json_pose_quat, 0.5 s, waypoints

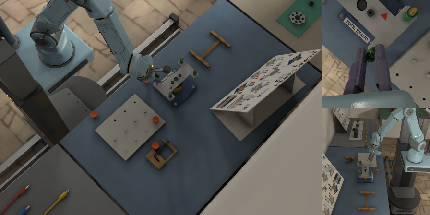R 243 -462 953, 42 -31 -85, -60 -80 -1, 14. Base. Camera -267 -946 2387, 28 25 -93, 70 -72 2
{"arm": {"position": [0.243, -0.462, 0.953], "rotation": [0.083, 0.912, -0.306, 0.261], "gripper": 0.014}, "base": [0.000, 0.000, 0.000]}

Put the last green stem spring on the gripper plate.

{"arm": {"position": [0.242, -0.462, 0.950], "rotation": [0.084, 0.911, -0.306, 0.263], "gripper": 0.000}}
